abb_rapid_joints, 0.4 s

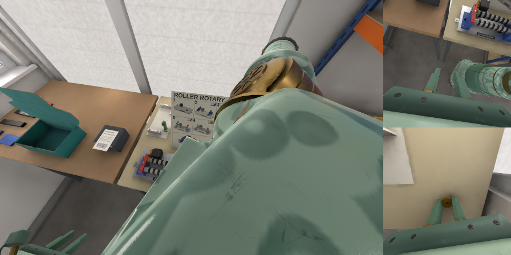R joints 32 82 -137 58 25 34 -156, -9 -706 15, 0 -1 -100, 54 -84 1, 23. L joints 48 58 -80 124 -139 61 -20, 338 144 154, 16 -45 -88, -94 -33 -1, 32. Torso joints 494. Base. Head -60 55. Camera 61 -62 671, 29 -49 -82, -86 -50 0
T_ROB_R: MoveAbsJ [32.4,82.4,-136.9,57.8,25.4,33.8,-155.9], vmax, fine, tool0;
T_ROB_R: g_MoveTo 22.9;
T_ROB_L: MoveAbsJ [48.5,57.5,-79.8,124.4,-138.9,61.2,-20.5], vmax, fine, tool0;
T_ROB_L: g_MoveTo 32.0;
Set_torso [494.0];
Set_base [0.0,0.0,0.0];
Set_head [-59.7,55.1];

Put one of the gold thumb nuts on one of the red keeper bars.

T_ROB_R: MoveAbsJ [32.1,93.6,-121.8,69.7,-4.4,26.8,-134.6], vmax, fine, tool0;
T_ROB_R: g_MoveTo 0.4;
T_ROB_L: MoveAbsJ [48.4,57.5,-79.8,124.3,-138.8,61.2,-20.6], vmax, fine, tool0;
Set_base [0.2,0.0,0.0];
